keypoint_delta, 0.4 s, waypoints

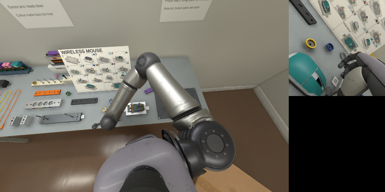R -180 631 191, 0 100 0, -12 0 99, 32, tips 13 8 93, 13 70 94, 5 36 63, -8 34 56. Base. Head -20 64. Camera 686, 0 90 45, 100 0 0

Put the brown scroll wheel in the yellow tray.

R631486544496500522503500477t502516498i501486498m500500500r500500501 B500500500
